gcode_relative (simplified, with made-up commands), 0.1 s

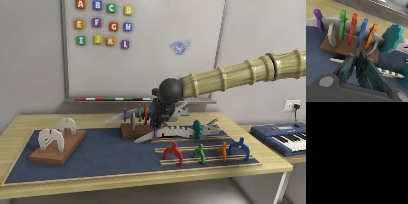R 897 -165 104, 60 -19 -78, -30 -95 0, 7. Base. Camera 186 316 485, 79 -51 -33, -52 -85 8

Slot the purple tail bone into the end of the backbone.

G91 G1 X0.8 Y-0.2 Z-4.2 A0.0 B0.0 C0.0 S0.0
